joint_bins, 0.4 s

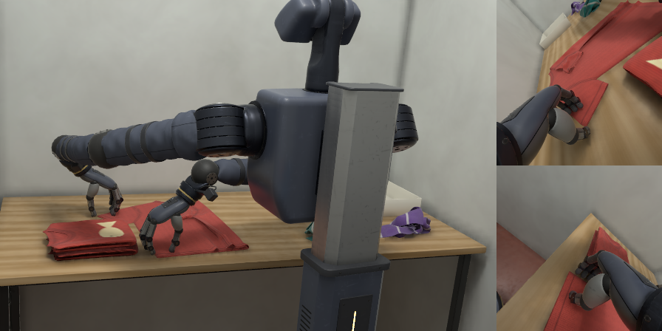R joints 59 -10 -92 90 52 -55 12, 298 269 17, 0 3 -100, 1 100 3, 36, tips 15 21 124, 21 72 125, 4 72 125, -13 73 122, -28 75 109. L joints 68 36 -68 30 112 -86 -104, 611 357 16, 0 -2 -100, 1 100 -2, 40, tips 15 -19 125, 21 -74 126, 4 -74 125, -13 -75 121, -28 -77 109. Torso joints 650. Base. Camera -1074 692 610, 88 -41 -24, -41 -91 7

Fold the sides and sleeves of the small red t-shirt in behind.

128 130 128 130 128 128 128 73 128 131 128 128 124 128 128 125 128 128 123 128 128 124 128 127 128 128 131 128 130 130 73 128 122 128 128 133 128 128 132 128 128 132 128 128 132 128 128 128 128 128
